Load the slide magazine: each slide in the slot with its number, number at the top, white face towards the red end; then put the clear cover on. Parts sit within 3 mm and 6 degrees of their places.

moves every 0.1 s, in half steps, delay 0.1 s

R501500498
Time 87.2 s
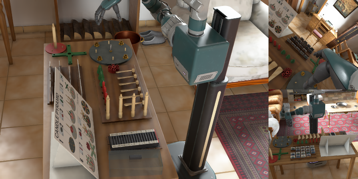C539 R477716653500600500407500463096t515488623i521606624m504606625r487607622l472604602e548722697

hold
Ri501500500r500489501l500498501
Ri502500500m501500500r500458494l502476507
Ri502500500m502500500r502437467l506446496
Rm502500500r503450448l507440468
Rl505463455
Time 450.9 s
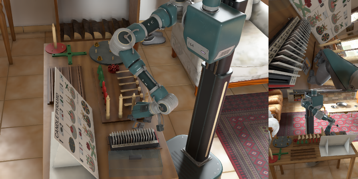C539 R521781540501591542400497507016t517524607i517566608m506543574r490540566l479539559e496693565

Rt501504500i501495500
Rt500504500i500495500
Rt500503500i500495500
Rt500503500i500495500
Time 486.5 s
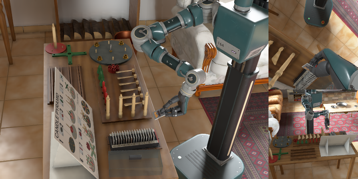C539 R547763537418554481554584507000t515539624i523553625m507553625r490543556l478542551e519706598

R487468479509500455500
R487472479509500455500
R488476477510502454500
R486478476510502454500
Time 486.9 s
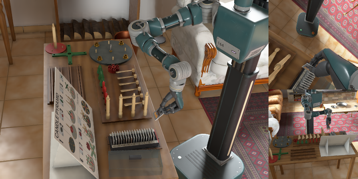C539 R544757533440579486578561512000t515539624i523553625m507553625r490543556l478542551e516702603

R486480476510500454500
R485484477510500454500
R485488474510500454500
R485490472510500456500
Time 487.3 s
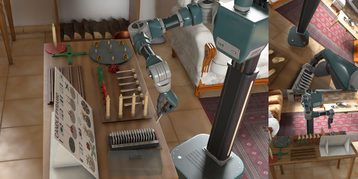C539 R542754528470595493594530515000t515539624i523553625m507553625r490543556l478542551e516703603

R484496469510500456500
R483504468509500458500
R484516466507500470500
R487524469504500483500
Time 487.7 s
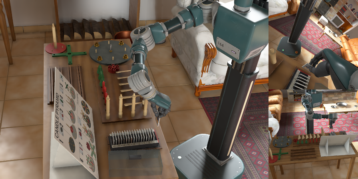C539 R539754521501600500599499516000t515539624i523553625m507553625r490543556l478542551e520706595

R494524476
R497518487
R499508494
R501502498
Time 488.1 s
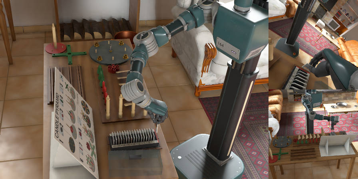C539 R537759517506600501598494516000t515539624i523553625m507553625r490543556l478542551e523707588

hold
R503500500
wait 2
R503518497503496500500
R505536494506492502500e516502472
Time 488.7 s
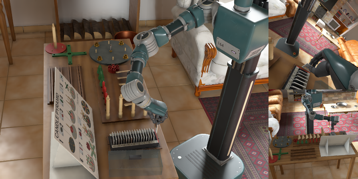C539 R537759517506600501598494517000t515539624i523553625m507553625r490543556l478542551e523707588

R505542494
R503534497
R503528503
R503524503
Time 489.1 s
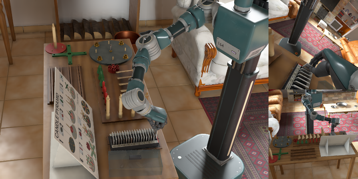C539 R537767516505600504598494520000t515539624i523553625m507553625r490543556l478542551e526709584

R503520500
R503516500
hold
hold
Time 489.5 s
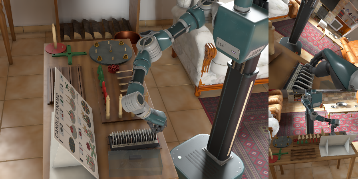C539 R538771516505600504598494520000t515539624i523553625m507553625r490543556l478542551e527711584

hold
R503502500t500505498i500497499m499497499
Rt500502500i500499500m500499500
Rt500499500i500501500m500501500
Rt500499500i499501500
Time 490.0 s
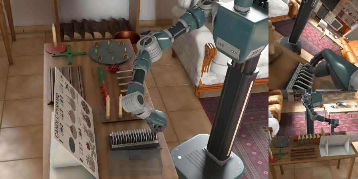C539 R538771516505600504598494520000t515539624i524553625m506554625r490543556l478542551e527711584

Rt500498500i500502500m500502500
Rt500497500i500502500m500502500
Rt500493500i500506500m500506500r500499501l500499501
Rt500488500i500508500m500508500r500499502l500500503
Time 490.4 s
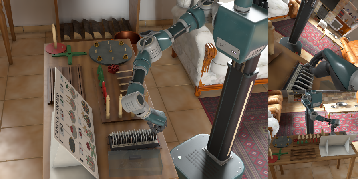C539 R538771516505600504598494520003t515538624i524556625m507556625r490543556l478542551e527711584

Rt500493501i500502500m500502500r500498506l501498505
R500490497500504500500t500489501i500505500m500504500r500500505l500499503
R496476492500510500500t500493500i500508500m500508500r500499503l501498504
R491468480499524502500t500495500r500500502
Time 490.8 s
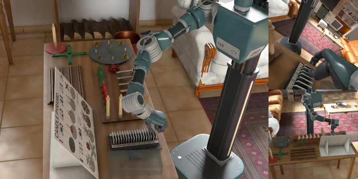C539 R537771516505600504598494519018t515528624i523561625m507562625r490541561l478540555e527711584

R486472467499540502500t500499500r500500502l501499503
R477474455499554502500r500500502l500500502
R472474449497564503500r500500502e491488505
R471476445499568504500r500500502e491486508
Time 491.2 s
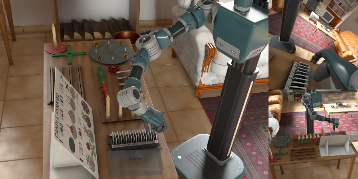C539 R534765510505600502600495493031t515524624i524570625m507570625r490541564l479539559e526709584

R472480443499568504500e493490505
R472484443499570504500r500499501e496498505
R472486443499570504500e496496505
R471488445499570504500e496492502
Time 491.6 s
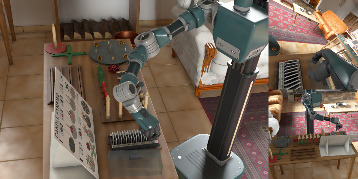C539 R527761498503600500584497446031t515524624i524570625m507570625r490541566l479539559e524707586

R469490443499568504500e498488496
R469492443499568504500
R472496443499568504500
R477502450499560504500
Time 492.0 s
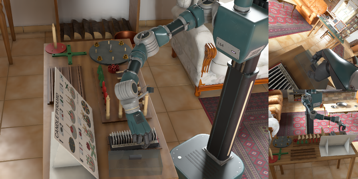C539 R520759486502600500549499413031t515524624i524570625m507570625r490540566l479539559e524705585

R482506459499548504500
R489510473500532503500
R494512485500520503500
R498510493
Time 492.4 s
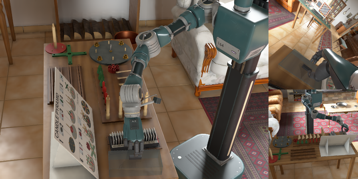C539 R516760477501600500515500401031t515524624i524570625m507570625r490540566l479539559e525704581

R501504498499504502500
R503500500
hold
hold
